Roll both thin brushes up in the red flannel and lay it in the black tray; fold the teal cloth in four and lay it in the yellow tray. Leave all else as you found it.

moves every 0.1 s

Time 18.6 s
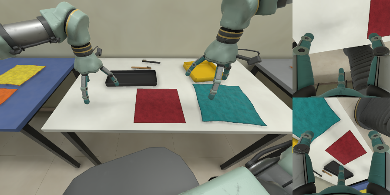C545 R558568340500600500405500468142t500418647i571541647m429541647e603490289 L447580347500600500595500532142t500582647i571459647m429459647e402525292 E481545

R499498499 L499499498
B500500498
B501501494
R500499498 B503502486
B504503479
B505503471
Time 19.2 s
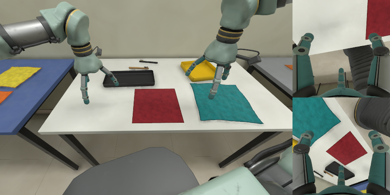C545 R558568341500600500405500468142t500418647i571541647m429541647e603490289 L447580347500600500595500532142t500582647i571459647m429459647e402525292 E481545

B506504465
B508504458
B509505451
B510506445
B511507439
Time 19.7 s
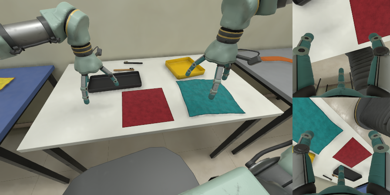C545 R558568341500600500405500468142t500418647i571541647m429541647e603490289 L447581347500600500595500532142t500582647i571459647m429459647e402525292 E481545

B512507434
B513508429
B514508424
B515509420
B516509416
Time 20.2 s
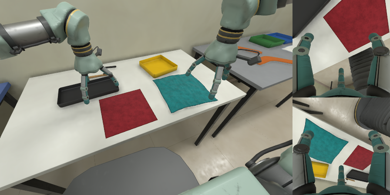C545 R558568341500600500405500468142t500418647i571541647m429541647e603490289 L447580347500600500595500532142t500582647i571459647m429459647e402525292 E481545

L500499499 B517509414
B517509411
B517509409
B517510408
L500498498 B518510407
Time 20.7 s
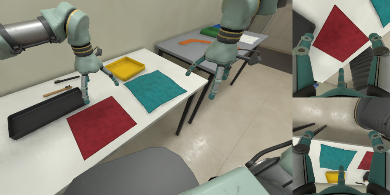C545 R558568340500600500405500468142t500418647i571541647m429541647e603490289 L447581347500600500595500532142t500582647i571459647m429459647e402525292 E481545

B517510407
B517509407
B517509408
B517509409
B517509412
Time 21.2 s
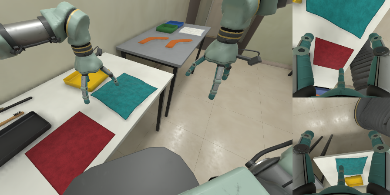C545 R558568340500600500405500468142t500418647i571541647m429541647e603490289 L447580347500600500595500532142t500582647i571459647m429459647e403525292 E481545

B516509415
B515509418
B514509421
B514508426
B513507431
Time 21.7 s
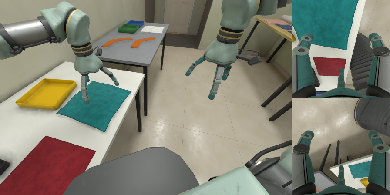C545 R558568340500600500405500468142t500418647i571541647m429541647e603490289 L447580347500600500595500532142t500582647i571459647m429459647e402525292 E481545

B512507436
B511507441
B510506447
B509505454
B507504460
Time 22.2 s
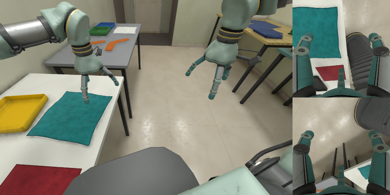C545 R558568340500600500405500468142t500418647i571541647m429541647e603490289 L447580347500600500595500532142t500582647i571459647m429459647e403525292 E481545

B506504467
B504503474
B503502482
B502501489
hold
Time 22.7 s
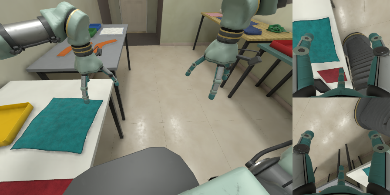C545 R558568340500600500405500468142t500418647i571541647m429541647e603490289 L447580347500600500595500532142t500582647i571459647m429459647e402525292 E481545

hold
hold
hold
hold
E510500
E533501
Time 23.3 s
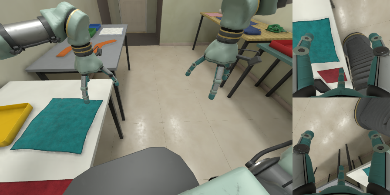C545 R558568340500600500405500469142t500418647i571541647m429541647e603490288 L447580347500600500595500531142t500582647i571459647m429459647e403525292 E482545

E565501
E600502
E630502
E651502
E660502
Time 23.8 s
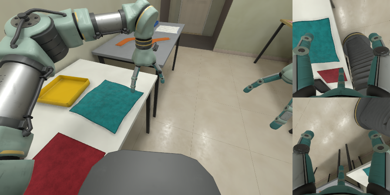C546 R603568300500600500401500516142t500418647i571541647m429541647e618490234 L507580357500600500599500484142t500582647i571459647m429459647e442525330 E509545

E657502
E641502
E614502
E579502
hold
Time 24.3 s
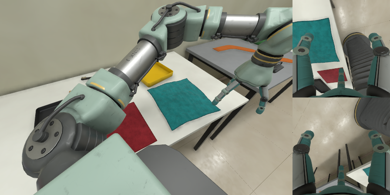C546 R624568219500600500433500575142t500418647i571541647m429541647e594489157 L586580323500600500566500425142t500582647i571459647m429459647e518525343 E548546

hold
hold
hold
hold
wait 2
R497498495504501500500t500508500i493496500m507496500 L491500505500496500500t500492500i493504500m507504500
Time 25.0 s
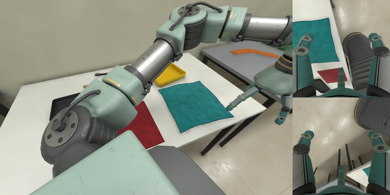C546 R623568210500600500439500579142t500418647i571541647m429541647e589489151 L592580317500600500561500421142t500582647i571459647m429459647e526525341 E552546

R497497490509503500500t500512500i490494500m510494500 L481501512500492500500t500488500i489506500m511506500
R495496485514504500500t500511500i490495500m510495500 L464503523500485499500t500489500i490506500m510506500
R494496483518504501500t500508499i491495499m509495499 L450505531500479499500t500491500i491505500m509505500
R492498483520504502500t500506500i491495500m509495500 L439507539501473499500t500494500i490506500m510506500
R491500484521504503500t500505500i491494500m509494500 L433508544501470499500t500495500i490506500m510506500
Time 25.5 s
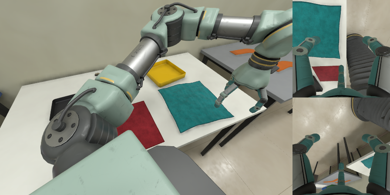C546 R621567205499598520443483580114t500434647i556532647m444532647e585501133 L578582327501600500577500437114t500566647i556468647m444468647e511527352 E552546

R492502487520503503500t500506500i490494500m510494500 L431509545501468499500t500495500i491505500m509505500
R493503490518502503500t500507500i490494500m510494500 L430509545500468499500t500493500i490506500m510506500
R493505494517500504500t500508500i490494500m510494500 L430509545500468499500t500492500i490506500m510506500
R493507498518499506500t500508500i490494500m510494500 L430509546500469499500t500492500i496502500m504502500
R493511504519496508500t500508500i490494500m510494500 L430509546501469499500t500491500i496502500m504502500
